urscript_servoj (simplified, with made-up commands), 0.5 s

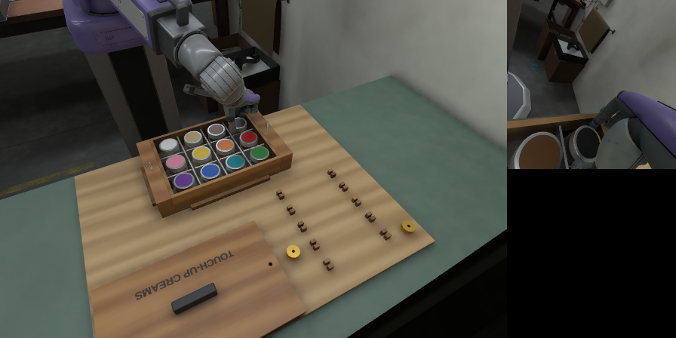R joints -14 76 45 32 -95 -123, 455 195 868, 0 0 -100, -70 72 0, 25, tips 15 15 122, 15 77 123, 7 32 70, -8 28 65, -17 31 56. Torso joints 700. Base. Camera 1028 -50 1384, -59 30 -75, 46 89 0
servoj([-0.2482, 1.3186, 0.045, 0.5508, -1.6630, -2.1405])
rq_move(187)
set_thumb([0.015, 0.015, 0.122])
set_index([0.015, 0.077, 0.123])
set_middle([0.007, 0.032, 0.070])
set_ring([-0.008, 0.028, 0.065])
set_little([-0.017, 0.031, 0.056])
set_torso([0.700])
set_base([0.000, 0.000, 0.0000])

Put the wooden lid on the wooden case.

servoj([-0.2471, 1.3487, 0.042, 0.5521, -1.6892, -2.1255])
rq_move(175)
set_thumb([0.015, 0.013, 0.122])
set_index([0.015, 0.081, 0.123])
set_middle([0.007, 0.032, 0.074])
set_ring([-0.008, 0.028, 0.068])
set_little([-0.017, 0.031, 0.060])
